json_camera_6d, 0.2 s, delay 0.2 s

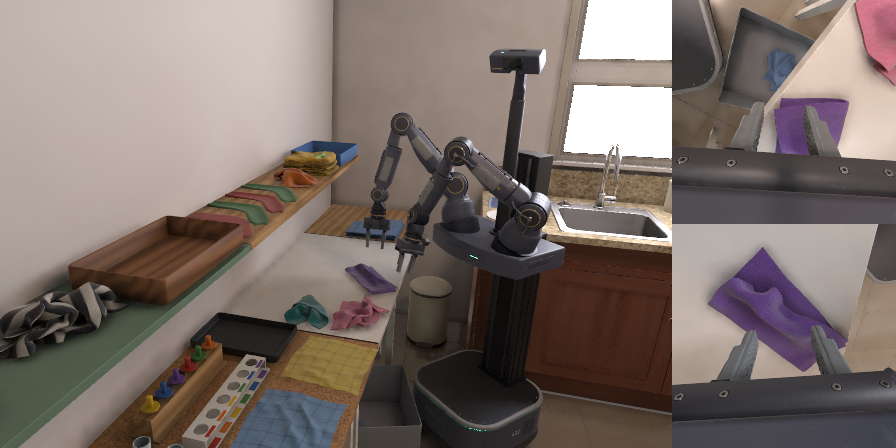R 171 94 2162, -9 99 8, 96 11 -26, 55. L 277 185 1995, -23 96 16, -91 -15 -39, 40. Base. Camera 1670, 1 -94 -33
{"right": {"position": [0.171, 0.094, 2.162], "rotation": [0.262, -0.058, 0.963, 0.961, 0.106, -0.255], "gripper": 0.055}, "left": {"position": [0.277, 0.185, 1.995], "rotation": [0.349, 0.232, -0.908, -0.909, -0.151, -0.388], "gripper": 0.040}, "base": [0.000, 0.000, 0.000]}

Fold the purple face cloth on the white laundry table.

{"right": {"position": [0.165, 0.094, 2.188], "rotation": [0.179, 0.087, 0.980, 0.981, 0.055, -0.184], "gripper": 0.052}, "left": {"position": [0.246, 0.174, 2.015], "rotation": [0.336, 0.348, -0.875, -0.930, -0.026, -0.367], "gripper": 0.043}, "base": [0.000, 0.000, 0.000]}
